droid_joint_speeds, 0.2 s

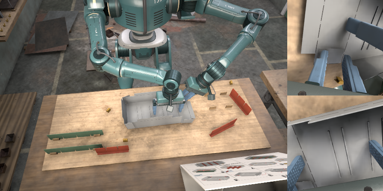R joints 76 -2 -86 67 -106 89 -113, 481 70 48, 3 -3 -100, 4 -100 3, 110. L joints 84 59 -104 108 -72 47 -140, 422 152 53, 3 -57 -82, 4 -82 58, 25. Torso joints 364. Base. Camera 979 -67 833, -60 3 -80, 9 100 -2

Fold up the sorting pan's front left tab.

[0.00, 0.00, 0.00, 0.00, 0.00, 0.00, 0.00, 0.00, 0.05, 0.06, 0.03, 0.06, 0.02, 0.06, 0.02, 0.77, 0.000, 0.000, 0.000, 0.00]
